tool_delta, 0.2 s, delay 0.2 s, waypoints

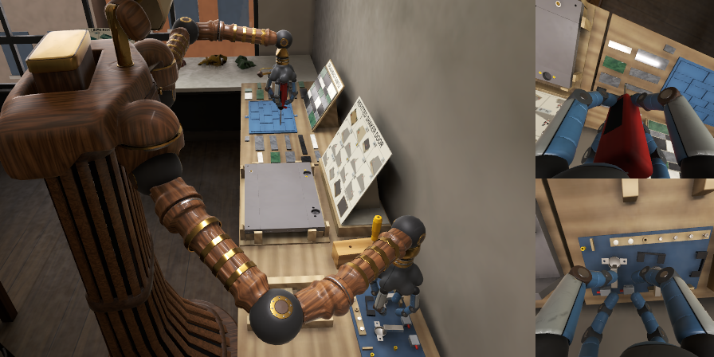R 347 987 781, 0 100 0, 73 0 69, 42, tips 0 -31 179, 30 0 179, 0 30 179, -30 0 179. L 59 815 1818, -1 100 -1, -93 -1 38, 35, tips 0 29 177, 30 -3 177, 2 -26 176, -26 -2 176. Base. Camera 1097, 0 57 82, 100 1 0

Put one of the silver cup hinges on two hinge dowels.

R470491518500499501499t500500500i500500500m500500500r500500500 L499500498500499500486t498476485i465499479m502535476r535500477 B501499500
